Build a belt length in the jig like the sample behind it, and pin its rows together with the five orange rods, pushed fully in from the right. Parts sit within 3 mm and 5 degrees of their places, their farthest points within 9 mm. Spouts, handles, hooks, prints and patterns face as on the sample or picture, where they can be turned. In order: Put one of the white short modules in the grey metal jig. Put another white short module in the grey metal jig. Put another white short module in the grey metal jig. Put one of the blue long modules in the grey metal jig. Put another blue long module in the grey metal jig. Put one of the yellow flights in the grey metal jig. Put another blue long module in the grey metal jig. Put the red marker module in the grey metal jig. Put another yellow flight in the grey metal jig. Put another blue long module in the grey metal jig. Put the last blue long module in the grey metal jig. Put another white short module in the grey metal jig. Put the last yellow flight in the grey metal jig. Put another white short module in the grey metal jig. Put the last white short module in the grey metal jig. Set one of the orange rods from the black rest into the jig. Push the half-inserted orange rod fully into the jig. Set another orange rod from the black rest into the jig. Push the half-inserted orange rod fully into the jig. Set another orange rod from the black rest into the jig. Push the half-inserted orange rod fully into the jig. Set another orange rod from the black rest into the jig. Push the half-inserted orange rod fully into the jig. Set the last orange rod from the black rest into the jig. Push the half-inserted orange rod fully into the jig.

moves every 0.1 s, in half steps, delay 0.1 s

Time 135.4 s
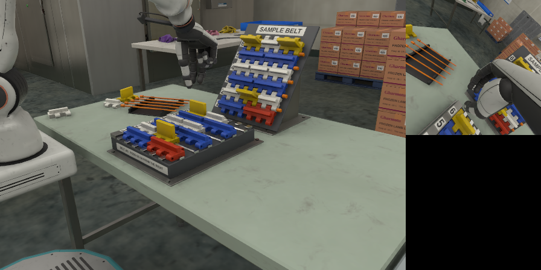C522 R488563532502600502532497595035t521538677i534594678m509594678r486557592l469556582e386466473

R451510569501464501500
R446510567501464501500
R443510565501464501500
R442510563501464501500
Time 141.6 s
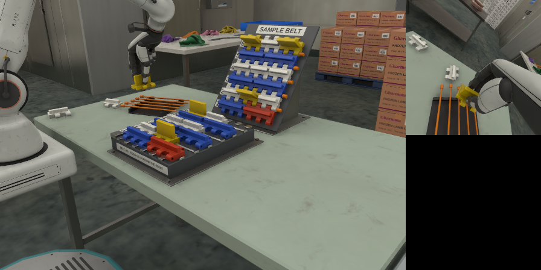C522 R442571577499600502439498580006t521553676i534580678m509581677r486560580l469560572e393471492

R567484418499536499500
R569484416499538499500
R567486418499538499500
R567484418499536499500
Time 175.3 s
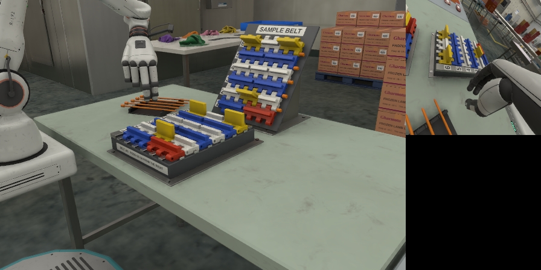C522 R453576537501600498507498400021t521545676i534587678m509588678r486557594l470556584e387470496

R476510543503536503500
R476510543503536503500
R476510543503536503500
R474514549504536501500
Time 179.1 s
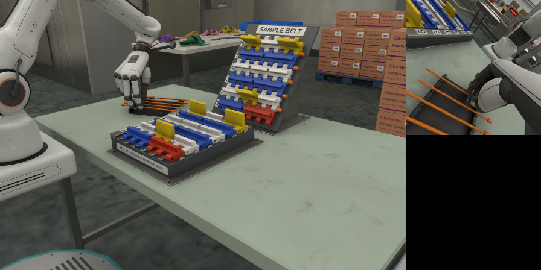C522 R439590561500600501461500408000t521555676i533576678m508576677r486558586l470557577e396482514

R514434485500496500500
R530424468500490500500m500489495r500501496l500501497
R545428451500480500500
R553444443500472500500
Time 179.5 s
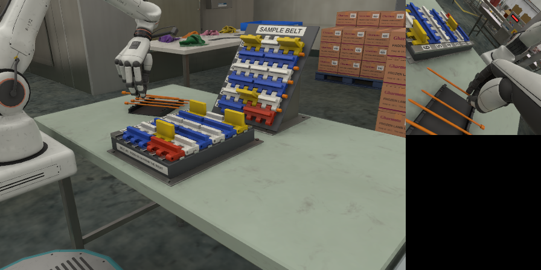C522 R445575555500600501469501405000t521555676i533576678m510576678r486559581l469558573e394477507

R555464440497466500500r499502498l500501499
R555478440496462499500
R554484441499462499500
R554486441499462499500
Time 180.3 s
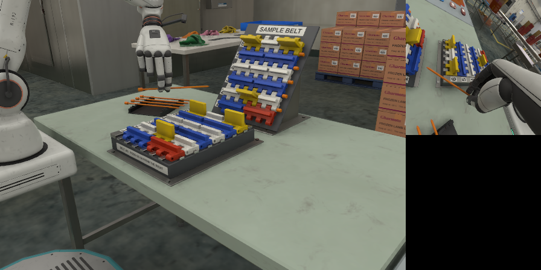C522 R467567531499600501521501402000t521555676i533576678m510576678r486560579l469560572e389470492

R554490441500462497500
R555490440500462497500
R554490441499462499500
R554490441499462499500
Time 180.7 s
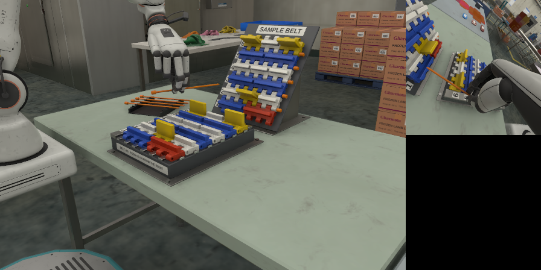C522 R481565516498600501551501414000t521555676i533576678m510576678r486560579l469560572e384466482

R554490441500462497500
R554488441501462496500
R553488440500462497500
R553490440500462497500
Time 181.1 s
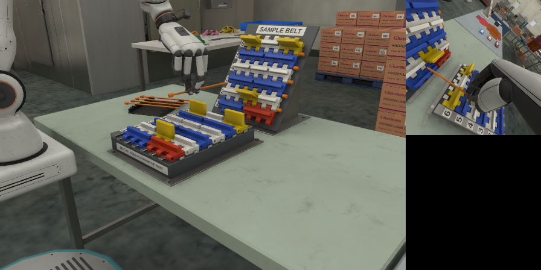C522 R493563504498600500574502432000t521555676i533576678m510576678r486560579l469560572e380465476

R553492443500462497500
R554490444501462496500
R554490444501462496500
R554488441500462497500
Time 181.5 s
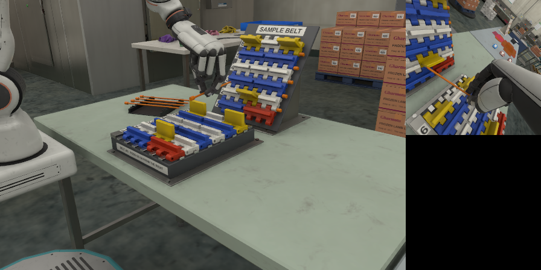C522 R505561491498600500590502457000t521555676i533576678m510576678r486560579l469560572e380464472

R553488443500464497500
R553490443501464496500
R553490443501464496500
R551490444501464496500
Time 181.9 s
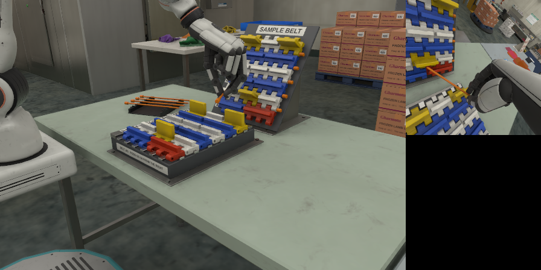C522 R515559481498600500598502480000t521555676i533576678m510576678r486560579l469560572e383465471

R551490444501466496500
R550490446501466499500
R553490443501464499500
R553490443503464497500
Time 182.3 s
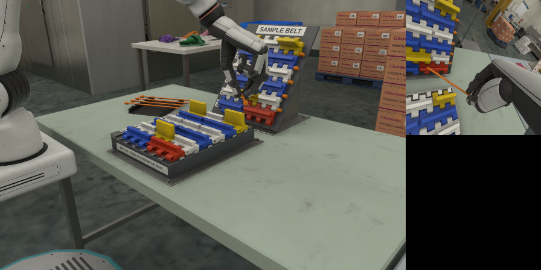C522 R528557467498600500599502511000t521555676i533576678m510576678r486560579l469560572e396468466

R553492443503464497500
R553498443500464497500i499491497r500501500
R554506441501462499500
R552518447501464499500
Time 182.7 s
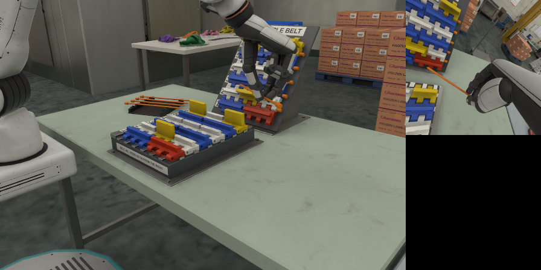C522 R540557454499600500592501539000t521555676i534577678m510576678r486561580l469560572e412476458

R547532448501464499500
R541552456501464499500
R534574463501466499500
R523586475501472499500
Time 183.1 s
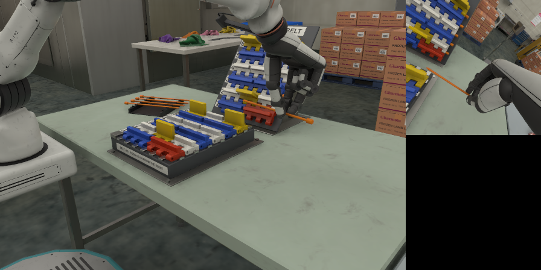C522 R548566445499600500580501560000t521555676i534576678m510576678r486561580l469560572e425487452

R509588487501482499500
R501572496
R499550499
R497526500
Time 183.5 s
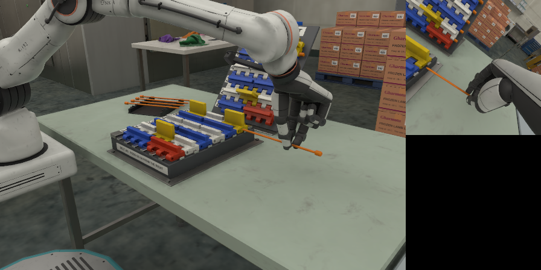C522 R551583443499600500572501569000t521555676i534576678m510576678r486561580l469560572e434499447

hold
hold
hold
R497498500500498500500
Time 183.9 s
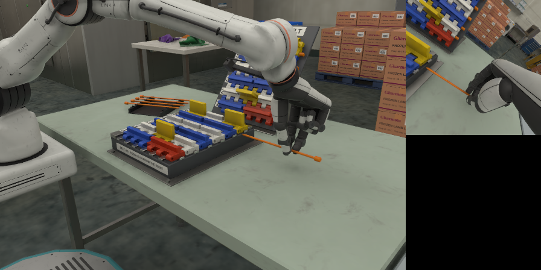C522 R551586443499600500573500569000t521555676i534576678m510576678r486561580l469560572e434499447

hold
hold
R496494504
R495494509501496499500
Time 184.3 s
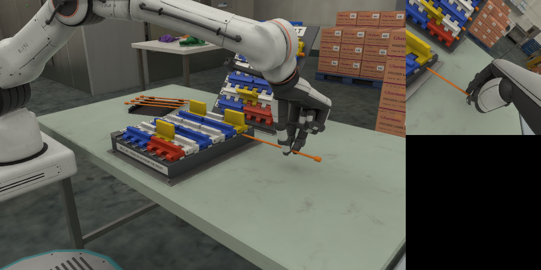C522 R551586443499600500572500569000t521555676i534576678m510576678r486561580l469560572e435500446

R495492512
R493492510501496501500
R493494510
R492498509
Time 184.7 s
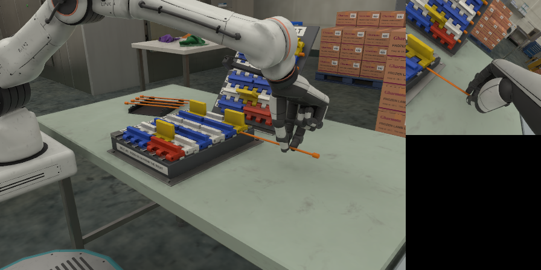C522 R550585445499600501570500571000t521555676i534576678m510576678r486561580l469560572e434499447

R490498507
R490496507
R489498509
hold
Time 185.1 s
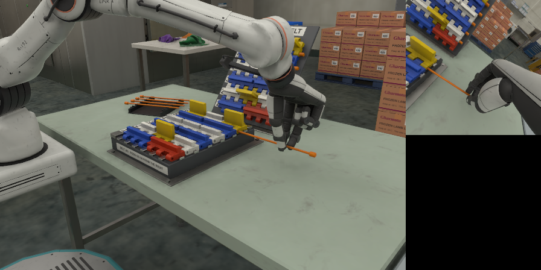C522 R548585447499600501570500571000t521555676i534576678m510576678r486561580l469560572e433497448

hold
hold
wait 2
R496496502
hold
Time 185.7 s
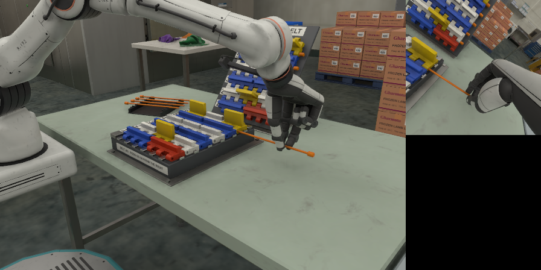C522 R548585447499600501570500571000t521555676i534576678m510576678r486561580l469560572e433496448

hold
hold
R488498510
R477498522
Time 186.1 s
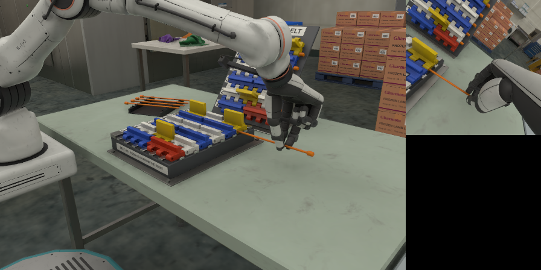C522 R548585447499600501570500571000t521555676i534576678m510576678r486561580l469560572e433496448

R465496535
R459496541
R454498547
R450498549
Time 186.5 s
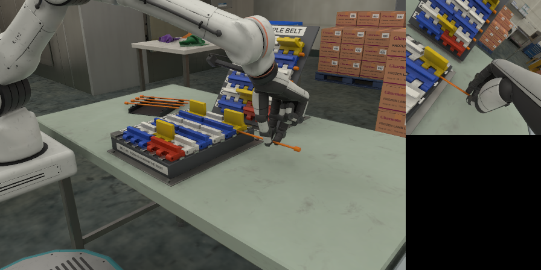C522 R540584455500600501570500571000t521555676i534576678m510576678r486561580l469560572e427489452

R451498547
R455496546
R462498536
R470498527
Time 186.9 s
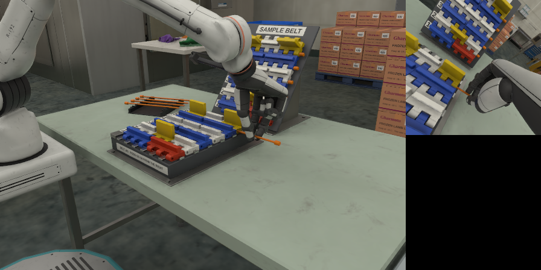C522 R530584466500600501570500571000t521555676i534576678m510576678r486561580l469560572e417480457

R484498515
hold
hold
Rt501515495i499493497m498491496
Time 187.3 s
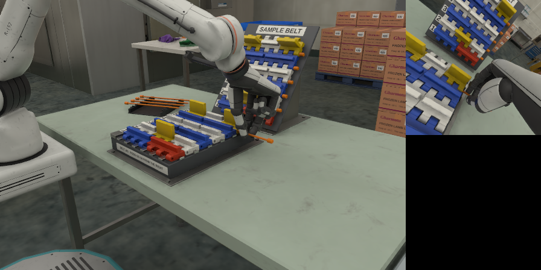C522 R528585468499600501570500571000t522555676i534576678m510576678r486561580l469560572e416479458

R500498497t500505499i500498499m499497499
R501498496t500499500i500501500m500501500
R505498494t500499500i499501500
R520498478t500499499i499502500m501502499
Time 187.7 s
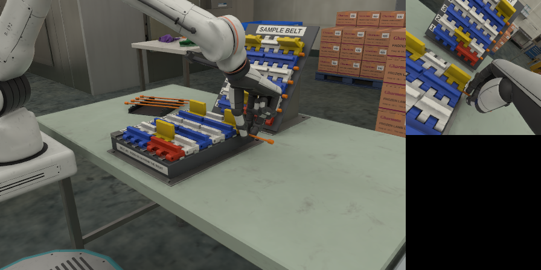C522 R529585467499600501570500571003t522553677i534578678m509577678r486561580l469560572e416479458

R538498459t500498500i500502500m500502500
R554498441499502499500t500494500i500507500m500507500r500499502l500499502
R565498432t500492500i500509500m500510500r500498506l500500504
R561498431500502497500t500495500i500507500m500508500r500498505l500499505
